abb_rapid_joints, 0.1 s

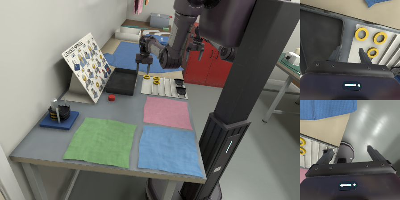R joints 14 -9 17 87 -57 -105 41, 494 -214 148, 0 0 -100, 0 -100 0, 110. L joints 11 -2 -8 77 12 -88 -23, 507 178 67, 0 1 -100, -34 -94 0, 58. Torso joints 900. Base. Camera -538 678 606, 73 -41 -55, -42 -90 12
T_ROB_R: MoveAbsJ [14.3,-8.9,17.1,87.1,-56.8,-105.0,41.2], vmax, fine, tool0;
T_ROB_R: g_MoveTo 110.0;
T_ROB_L: MoveAbsJ [11.2,-1.7,-8.1,76.7,11.8,-87.9,-23.5], vmax, fine, tool0;
T_ROB_L: g_MoveTo 58.2;
Set_torso [899.8];
Set_base [0.0,0.0,0.0];

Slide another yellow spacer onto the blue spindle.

T_ROB_R: MoveAbsJ [14.3,-8.9,17.1,87.2,-56.8,-105.0,41.2], vmax, fine, tool0;
T_ROB_L: MoveAbsJ [16.0,-4.0,-10.6,69.3,10.2,-85.4,-23.8], vmax, fine, tool0;
Set_base [0.0,-0.2,0.0];
